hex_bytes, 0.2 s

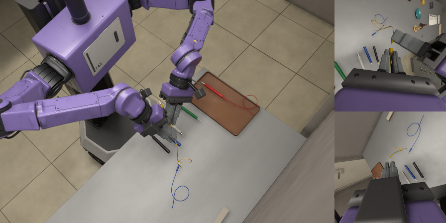R -39 924 386, 60 77 -23, -80 54 -28, 5. L -43 925 442, -27 73 -63, -80 -54 -28, 11. Camera 1120, -5 89 46, 100 6 0

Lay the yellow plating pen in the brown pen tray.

7E47F97EB8108207F1FFF800800800800800800FFF
